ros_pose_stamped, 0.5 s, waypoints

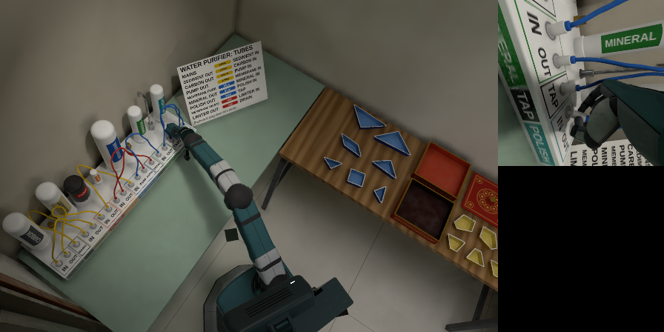R 849 -46 68, 42 -47 -78, 82 57 10, 3, tips 16 33 108, 18 56 110, 7 45 62. Base. Camera -12 351 1580, 32 -33 -89, -56 -82 11
pose: {position: {x: 0.8485, y: -0.0463, z: 0.0682}, orientation: {x: 0.453, y: 0.828, z: -0.110, w: 0.312}}
gripper: {position: 0.0027}
thumb: {thumb_x: 0.0165, thumb_y: 0.0328, thumb_z: 0.1075}
index: {index_x: 0.0182, index_y: 0.0557, index_z: 0.1105}
middle: {middle_x: 0.0066, middle_y: 0.0452, middle_z: 0.0622}
base: {forward: 0.0000, left: 0.0000, turn_left: 0.000}

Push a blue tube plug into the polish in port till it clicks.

pose: {position: {x: 0.8455, y: -0.0409, z: 0.0602}, orientation: {x: 0.448, y: 0.841, z: -0.126, w: 0.276}}
gripper: {position: 0.0000}
thumb: {thumb_x: 0.0192, thumb_y: 0.0484, thumb_z: 0.0973}
index: {index_x: 0.0228, index_y: 0.0353, index_z: 0.0959}
middle: {middle_x: 0.0067, middle_y: 0.0443, middle_z: 0.0631}
base: {forward: -0.0001, left: 0.0000, turn_left: 0.001}
